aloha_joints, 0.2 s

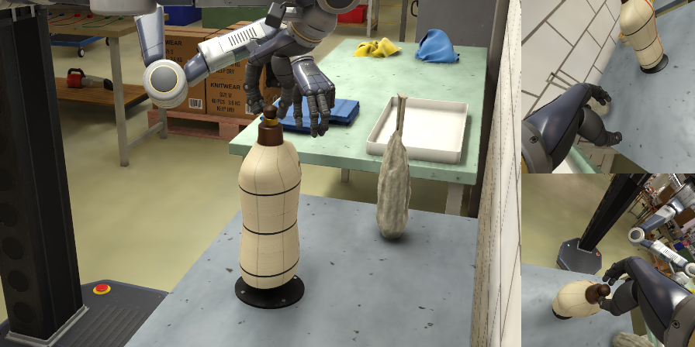R joints 17 92 -94 38 122 -115 -129, 528 -160 346, 0 0 -100, -91 41 0, 30, tips 15 24 124, 24 69 126, 6 69 125, -10 40 66, -22 40 59. L joints -35 34 62 95 10 -97 -69, 511 160 211, 6 -6 -100, -69 71 -9, 66, tips 15 -6 124, 24 -87 126, 6 -87 125, -10 -40 66, -21 -39 60. Torso joints 521. Base. Camera 844 -1123 659, -30 87 -39, 95 33 0
[-0.617, 0.596, 1.079, 1.657, 0.171, -1.696, -1.209, 0.69, 0.015, -0.006, 0.124, 0.024, -0.087, 0.126, 0.006, -0.087, 0.125, -0.010, -0.040, 0.066, -0.021, -0.039, 0.060, 0.294, 1.611, -1.634, 0.655, 2.132, -2.006, -2.249, 0.32, 0.015, 0.024, 0.124, 0.024, 0.069, 0.126, 0.006, 0.069, 0.125, -0.010, 0.040, 0.066, -0.022, 0.040, 0.059, 0.521, 0.000, 0.000, 0.000]

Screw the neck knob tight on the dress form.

[-0.617, 0.596, 1.079, 1.656, 0.171, -1.695, -1.209, 0.69, 0.015, -0.006, 0.124, 0.024, -0.088, 0.126, 0.006, -0.088, 0.125, -0.010, -0.040, 0.066, -0.021, -0.040, 0.060, 0.294, 1.611, -1.635, 0.655, 2.131, -2.004, -2.247, 0.19, 0.015, 0.034, 0.125, 0.024, 0.063, 0.126, 0.006, 0.064, 0.125, -0.010, 0.040, 0.065, -0.022, 0.040, 0.059, 0.521, 0.000, 0.000, 0.000]
